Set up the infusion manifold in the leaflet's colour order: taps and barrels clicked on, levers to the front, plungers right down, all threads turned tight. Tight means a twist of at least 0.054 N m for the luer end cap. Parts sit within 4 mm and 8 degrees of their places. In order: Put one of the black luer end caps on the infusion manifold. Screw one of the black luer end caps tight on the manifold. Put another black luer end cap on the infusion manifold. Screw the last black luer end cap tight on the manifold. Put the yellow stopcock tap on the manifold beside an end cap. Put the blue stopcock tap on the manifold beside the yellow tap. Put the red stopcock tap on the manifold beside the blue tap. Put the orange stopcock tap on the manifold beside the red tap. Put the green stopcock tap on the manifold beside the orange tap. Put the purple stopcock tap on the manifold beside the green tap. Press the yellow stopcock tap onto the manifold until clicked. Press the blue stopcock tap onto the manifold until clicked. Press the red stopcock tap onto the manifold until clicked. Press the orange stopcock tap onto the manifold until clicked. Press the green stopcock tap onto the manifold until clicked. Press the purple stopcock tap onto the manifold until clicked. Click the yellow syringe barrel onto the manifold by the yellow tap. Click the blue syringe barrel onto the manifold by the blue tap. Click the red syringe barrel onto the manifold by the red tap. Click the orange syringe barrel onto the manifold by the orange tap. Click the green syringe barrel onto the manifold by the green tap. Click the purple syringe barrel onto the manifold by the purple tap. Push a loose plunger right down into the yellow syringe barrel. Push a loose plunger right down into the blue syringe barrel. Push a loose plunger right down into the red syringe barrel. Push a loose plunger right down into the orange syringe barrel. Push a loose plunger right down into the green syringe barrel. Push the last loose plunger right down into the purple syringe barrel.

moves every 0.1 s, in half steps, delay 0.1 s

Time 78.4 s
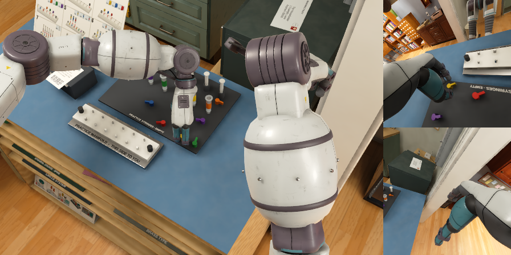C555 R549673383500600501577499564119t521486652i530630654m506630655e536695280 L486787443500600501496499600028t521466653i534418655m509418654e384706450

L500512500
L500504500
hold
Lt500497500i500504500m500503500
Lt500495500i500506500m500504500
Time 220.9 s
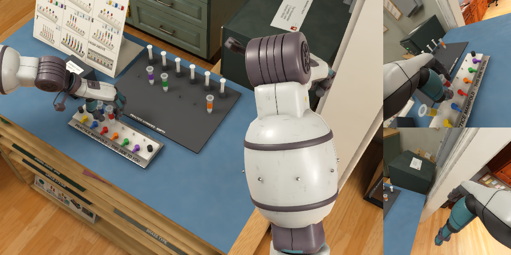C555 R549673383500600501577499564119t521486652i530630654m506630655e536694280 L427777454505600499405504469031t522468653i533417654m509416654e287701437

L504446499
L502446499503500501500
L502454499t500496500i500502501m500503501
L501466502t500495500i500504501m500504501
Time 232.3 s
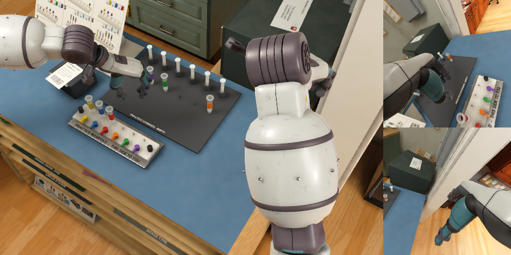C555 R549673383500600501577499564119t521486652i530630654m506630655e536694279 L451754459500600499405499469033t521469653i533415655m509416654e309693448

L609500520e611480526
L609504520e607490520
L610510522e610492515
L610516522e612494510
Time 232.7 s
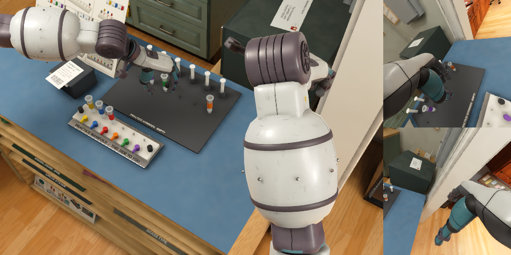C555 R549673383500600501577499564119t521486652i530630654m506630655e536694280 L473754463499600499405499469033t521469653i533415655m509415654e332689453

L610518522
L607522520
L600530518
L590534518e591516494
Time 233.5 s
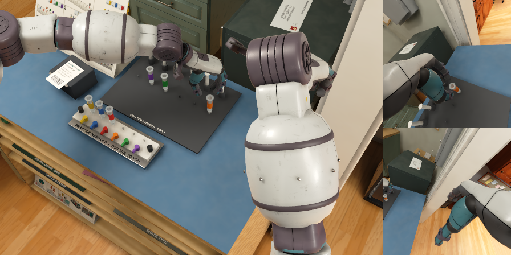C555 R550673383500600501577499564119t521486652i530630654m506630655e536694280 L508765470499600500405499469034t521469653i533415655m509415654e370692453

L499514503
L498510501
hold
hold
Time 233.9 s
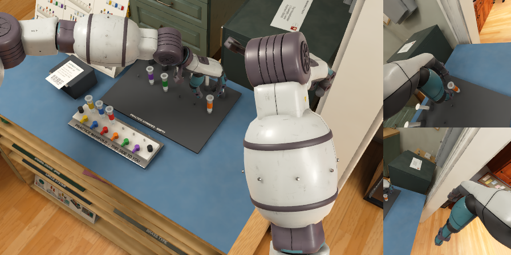C555 R549673383500600501577499564119t521486652i530630654m506630655e536694280 L508768470500600500405500469034t521469653i533415655m509415654e370693453

hold
hold
L503508501
L504518501
L508532499
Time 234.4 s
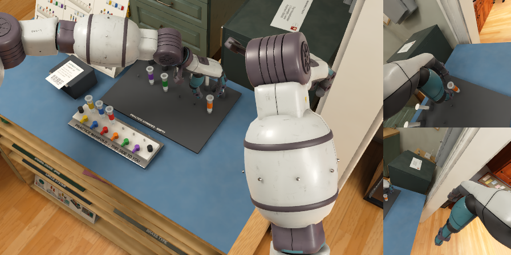C555 R549673383500600501577499564119t521486652i530630654m506630655e536694280 L508768470500600500405500469034t521469653i533415655m509415654e371694453

L508538499
L508542499e512512498
L504540499
L502532499
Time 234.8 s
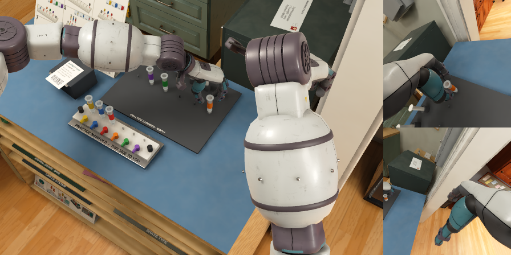C555 R549673383500600501577499564119t521486652i530630654m506630655e536694280 L509775470500600500405500469034t521469653i533415655m509415654e373697453

L500522500
L500512500
L500504500
hold
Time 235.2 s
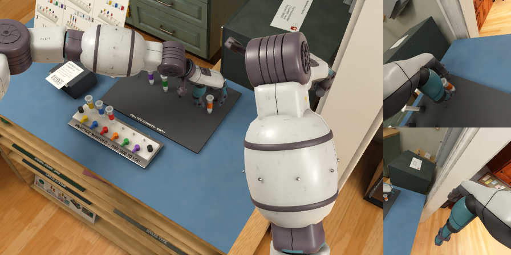C555 R549673383500600501577499564119t521486652i530630654m506630655e536694280 L509780470500600500405500469034t521469653i533415655m509415654e374699453

Lt500498500i500502500m500501500
Lt500495500i500505500m500504500
Li500505500
Lt500496500i500505500m500504500
Lt500496500i500506500m500504500
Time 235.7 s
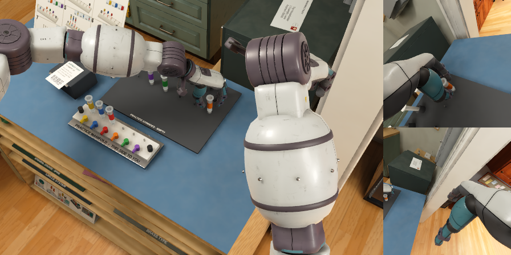C555 R549673383500600501577499564119t521486652i530630654m506630655e536694280 L510780470500600500405500469026t521465653i533419655m509418654e374699453

Li500505500m500504500
Lt500496500i500506500m500504500
Lt500496500i500506500m500504500
Lt500496500i500506500m500504500
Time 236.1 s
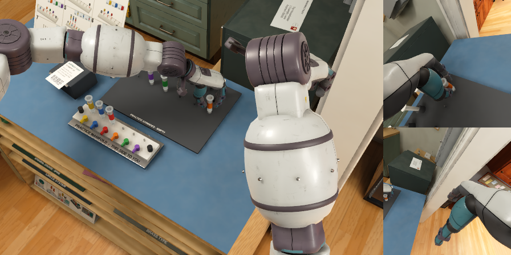C555 R549673383500600501577499564119t521486652i530630654m506630655e536694280 L510780470500600500405500469017t522461653i533425655m509423654e374699453

Lt500496500i500506499m500504500
Lt500501500i500501499m500504500
Lm500504500
Lm500504500
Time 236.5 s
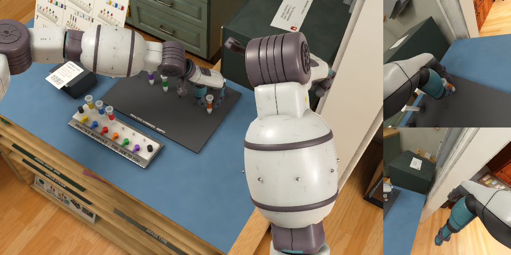C555 R549673383500600501577499564119t521486652i530630654m506630655e536694280 L510780470500600500405500469011t521460654i534429655m509428654e374699453

Lm500505500
Lt501494499i500502500m500500499
Lt501487497i499505499m500502498
Lt501482495i499507498m500504497
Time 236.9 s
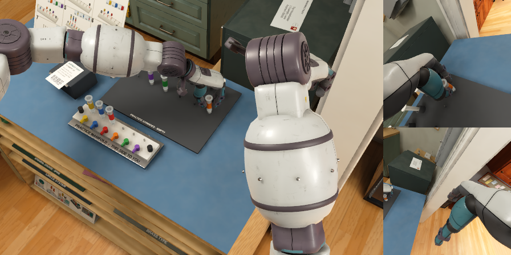C555 R549673383500600501577499564119t521486652i530630654m506630655e536694280 L510780470500600500405500469011t521461653i534429654m509431655e374699453

Lt501487496
Li498508497m500506497
hold
hold
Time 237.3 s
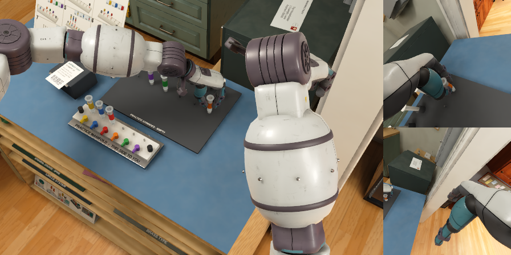C555 R549673383500600501577499564119t521486652i530630654m506630655e536694280 L510780470500600500405500469007t521457653i534429655m509430654e374699453

Lm499506498
hold
hold
hold
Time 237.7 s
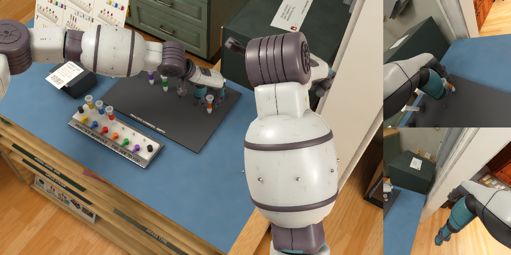C555 R549673383500600501577499564119t521486652i530630654m506630655e536694280 L510780470500600500405500469007t521458653i533429655m509431654e374699453

hold
L500498500
L500490500
L498476501
L491456497
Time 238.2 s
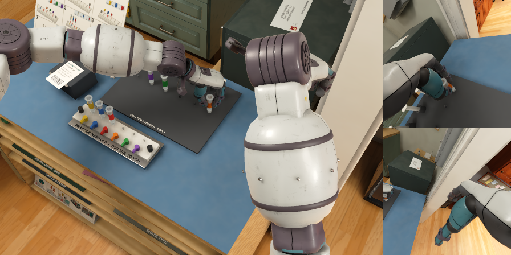C555 R549673383500600501577499564119t521486652i530630654m506630655e536694280 L510779470500600500405500469007t521458653i533429655m508431654e374699453

L479442494e470470503
L451438486e447464506
L426444479e421468508
L405458473t501487496e404478508
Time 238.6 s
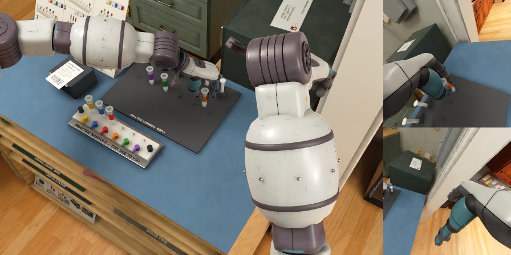C555 R549673383500600501577499564119t521486652i530630654m506630655e536694280 L503768468500600501405501469007t521458653i533429655m508431654e368694454

L399470471t502485496i499509497m500506497e399490505
L397478472t502483495i498510497m500507497e395490500
L394488471t502482494i498510496
L394492471
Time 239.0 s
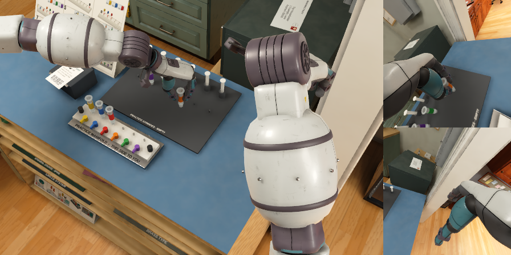C555 R549673383500600501577499564119t521486652i530630654m506630655e536695280 L483762462501600501405501469007t521457653i534429655m509431654e347690455

L392496469t502483495
L392502469e393506481
L392504471
L394510471
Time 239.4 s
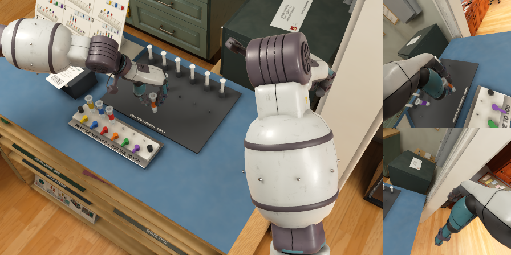C555 R549673383500600501577499564119t521486652i530630654m506630655e536694279 L462761456501600501405501469007t521457653i534429654m509431654e325692452

L396518470
L407524473
L424528478
L450532487
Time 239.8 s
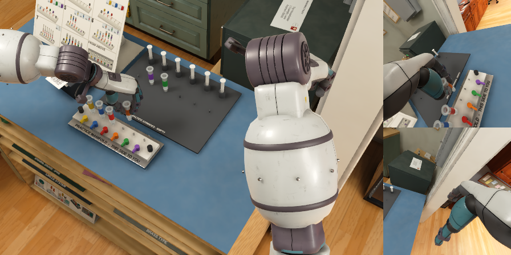C555 R549673383500600501577499564119t521486652i530630654m506630655e536694279 L442765450501600501405501469007t521457653i534429654m509431654e305696446

L475530493t501489497i499508498m499505498
L491526499
L500518500
L500512500
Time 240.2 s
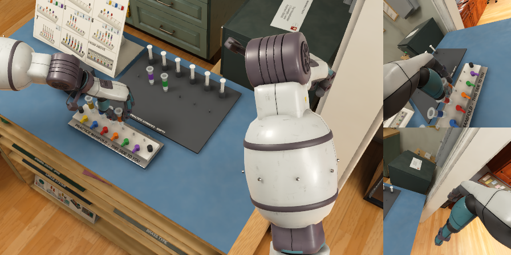C555 R549673383500600501577499564119t521486652i530630654m506630655e536694279 L437770449500600500405500469007t521458653i534430655m508431654e298698443

L500506500
hold
hold
hold
L500504500499500498500
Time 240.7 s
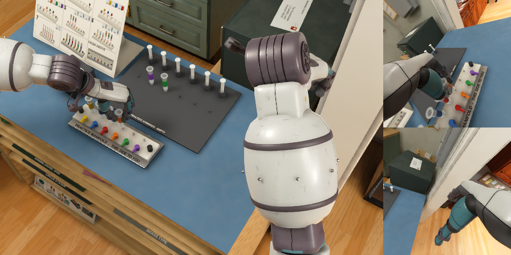C555 R549673383500600501577499564119t521486652i530630654m506630655e536694279 L437771449500600500405500469007t521458653i534430655m508431654e298699443

L501506502497500497500
L499508503497500497500
L499508503497500497500
L500512500
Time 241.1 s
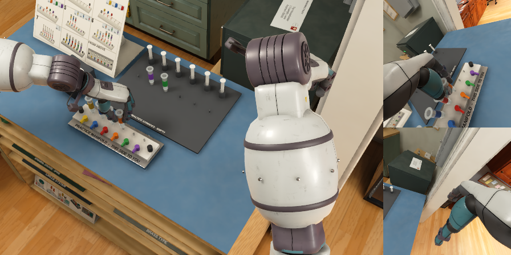C555 R549673383500600501577499564119t521486652i530630654m506630655e536694279 L437772449502600499405501469007t521458653i534430655m508431654e298699443

L500514500
L500516500
L500516500t502486496i498509496
L500516500t503484495m500506497
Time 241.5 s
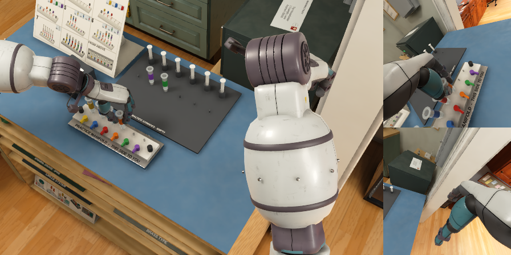C555 R549673383500600501577499564119t521486652i530630654m506630655e536694279 L437774449503600498405502469007t521458653i534430655m508431654e298699443

Lt503482495i497510496m500507497
hold
L498510501m500506497
hold
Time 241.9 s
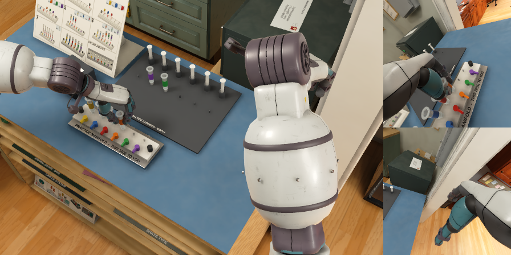C555 R549673383500600501577499564119t521486652i530630654m506630655e536694279 L437775449503600498405502469006t521457653i534430654m508432654e298700443

L498514501t503478492i497513495m500509496
L498522501t503477491i497514494
L496528501t503476491
L496534501t503475491i498512495m499510495
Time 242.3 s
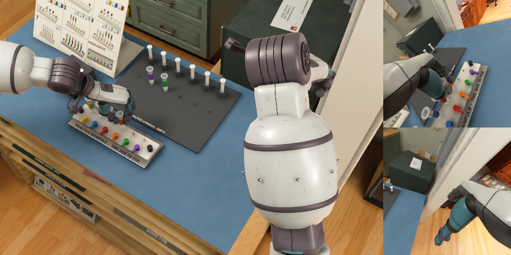C555 R549673383500600501577499564119t521486652i530630654m506630655e536694279 L437775449503600498405502469006t521457653i533430654m509432654e298700443

L496534501
hold
hold
hold
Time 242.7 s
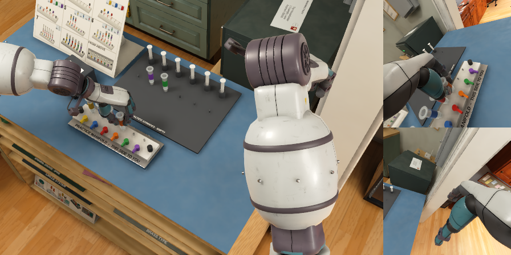C555 R549673382500600501577499564119t521486652i530630654m506630655e536694279 L437777449504600499405503469006t521457653i534430654m509432653e298700443

L496516501
L498508501t503477492i497511497m499508497e501492502
L498500501
L501492502t503479492i497511496
L501494502
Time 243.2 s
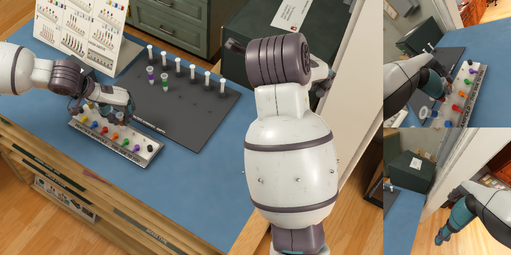C555 R549673383500600501577499564119t521486652i530630654m506630655e536695280 L437776449503600498405502469006t521456653i534429655m508432653e298699443

Lt503480493m500508496
hold
hold
L499498498t503480493i498511496
L499502498t502485495i499508497m500506497
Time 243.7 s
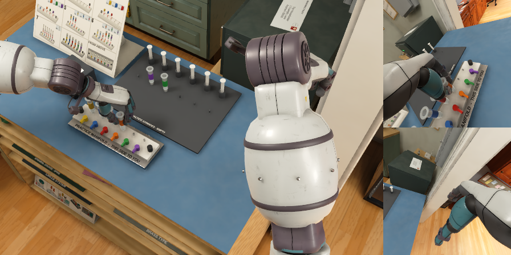C555 R549673383500600501577499564119t521486652i530630654m506630655e536694280 L437776449503600498405502469006t521457653i534429654m508432654e298699443

Lt501495499i499503499m500502499
Lt500501500i500499500m500499500
hold
Li500499500m500499500
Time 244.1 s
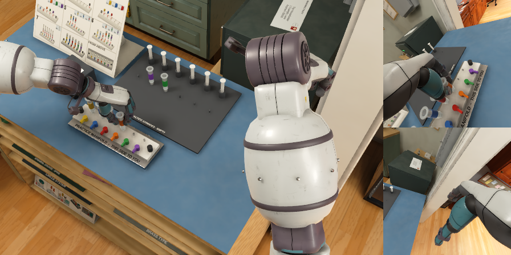C555 R549673383500600501577499564119t521486652i530630654m506630655e536694280 L437776449503600498405502469008t521458653i534428655m508431654e298699443

Lt500500499i499499500m500499500
Lt500502500i499497500m500497500
Lt500507500i499492500m500490500
Lt501510500i500488499m500484500
Lt501507500i500491499m500488500
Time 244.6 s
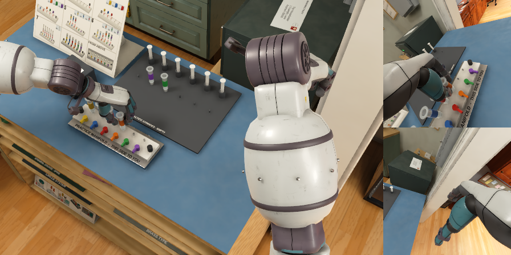C555 R549673383500600501577499564119t521486652i530630654m506630655e536694280 L437776449503600498405502469019t520463653i533422655m508424654e298699443

Li500496500m501494501
Li500500501m501500501
hold
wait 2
L500490500
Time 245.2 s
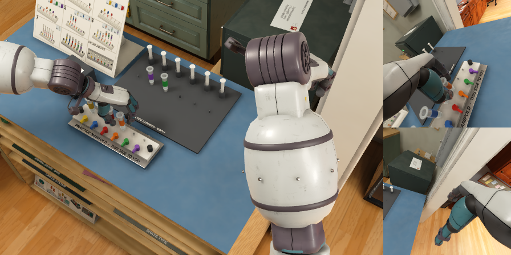C555 R549673383500600501577499564119t521486652i530630654m506630655e536694280 L437776449503600498405502469031t521468653i533416655m509416655e298699443

L500476500
L500454500
L501440502t500501501i500499500m500499500
L510436512
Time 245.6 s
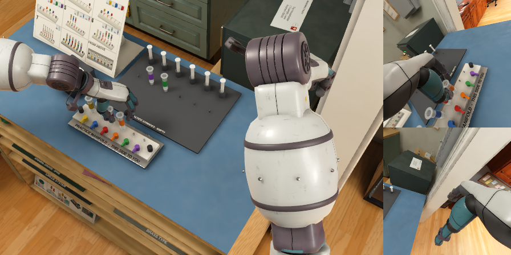C555 R549673383500600501577499564119t521486652i530630654m506630655e536694280 L437770449503600498405502469031t521468653i533416655m509416655e297699443

L521442527t500501500
L537456551501500502500
L550468572e552478523
L561482586e567478527
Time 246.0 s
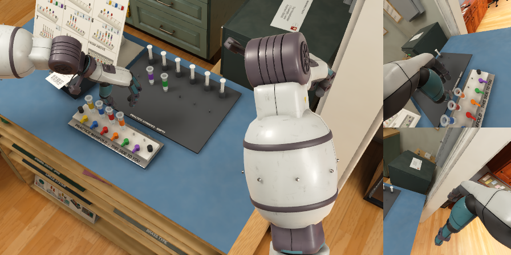C555 R549673383500600501577499564119t521486652i530630654m506630655e536694280 L442759456502600498405502469033t521469653i533415655m509415655e300696444

L562492589503500501500e571480526
L564502589
L561508588503500501500
L559518588503500501500
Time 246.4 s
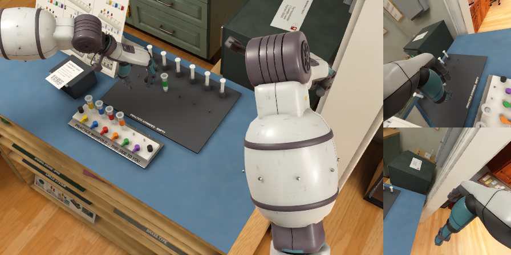C555 R549673383500600501577499564119t521486652i530630654m506630655e536694280 L454757474501600498405501470033t521469653i533415655m509415655e315692450

L559522586e577496518
L553526575
L545526561
L528530542503500501500
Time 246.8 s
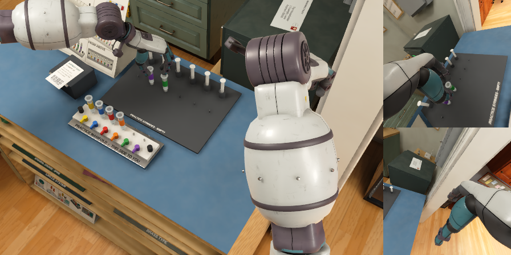C555 R549673383500600501577499564119t521486652i530630654m506630655e536694279 L466762490500600499405500470034t521469653i533415655m509415655e330692453

L514528523
L505522509
L501518502
L500512500
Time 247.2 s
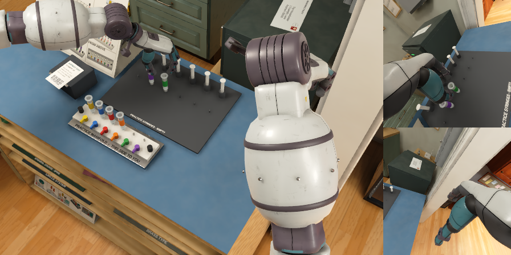C555 R549673383500600501577499564119t521486652i530630654m506630655e536694279 L469767495500600499405499470034t521469653i533415655m509415655e337694454

hold
L500504500
hold
hold
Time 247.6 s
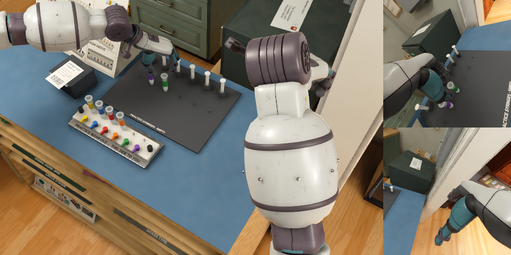C555 R549673383500600501577499564119t521486652i530630654m506630655e536694279 L469768495500600500405500470034t521469653i533415655m509415655e337695454

hold
L502506499
L504516499
L506530500
L508538499
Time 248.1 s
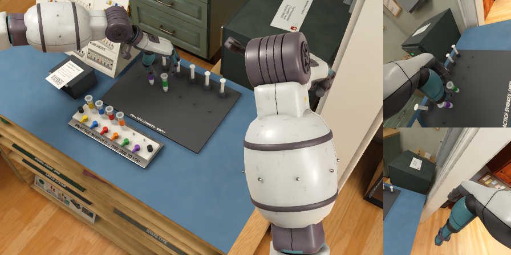C555 R549673383500600501577499564119t521486652i530630654m506630655e536694279 L469769495500600500405500470034t521469653i533415655m509415655e337695454

L506544500e513510502
L504540501e506506500
L502530499502498499500
L502520499
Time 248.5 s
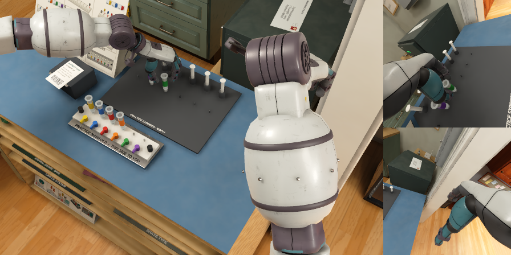C555 R549673383500600501577499564119t521486652i530630654m506630655e536694280 L470778495500600500405500470034t521469653i533415655m509415655e340698455

hold
L500506500
hold
Lt500497500i500505500m500504500
Lt500495500i500506500m500506500
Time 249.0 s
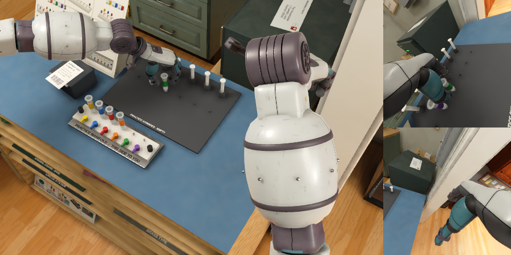C555 R549673383500600501577499564119t521486652i530630654m506630655e536694280 L470780495500600500405500469034t521469653i533415655m509415655e340698455

Li500506500
Lt500496501i500506500m500506500
Lt500497501i500506500m500506500
Lt500496500i500506500m500506500
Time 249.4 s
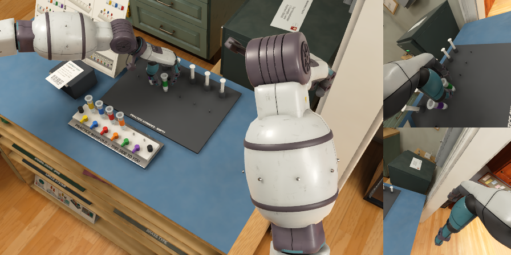C555 R549673383500600501577499564119t521486652i530630654m506630655e536694280 L470780495500600500405500469022t521464653i533422655m509421655e340698455

Lt500494500i500506500m500506500
Lt500493500i500506500m500506500
Lt500494500i500507500m500506500
Lt500495499i500503499m500502499
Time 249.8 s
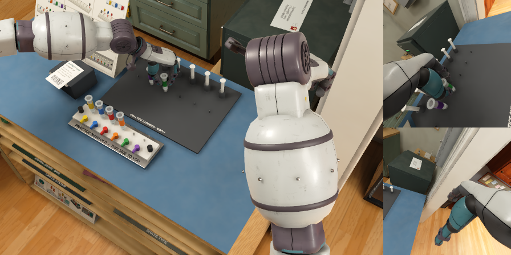C555 R549673383500600501577499564119t521486652i530630654m506630655e536694280 L470780495500600500405500469011t521460654i534429655m509428655e340698455

Lt501488496i499506497m499504497
Lt502481493i498508496m499507495
Lt503480493i498510496m499509496
Lt503480493i498512496m499509496
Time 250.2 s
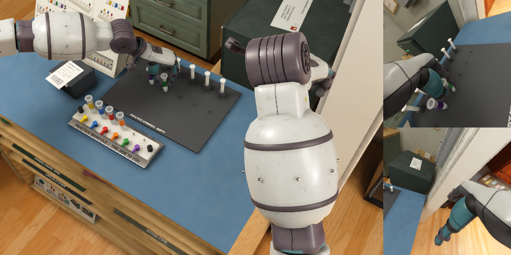C555 R549673383500600501577499564119t521486652i530630654m506630655e536694280 L470780495500600500405500469007t521458653i534430655m509430654e340699455

hold
Li497512496
Lt502482494m500509496
hold
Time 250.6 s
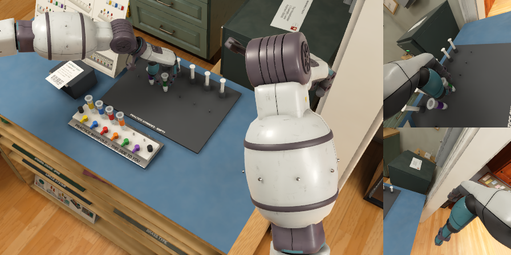C555 R549673383500600501577499564119t521486652i530630654m506630655e536694280 L470780495500600500405500469005t522456653i535431655m508430654e340698455

hold
hold
L498494501
L498484501
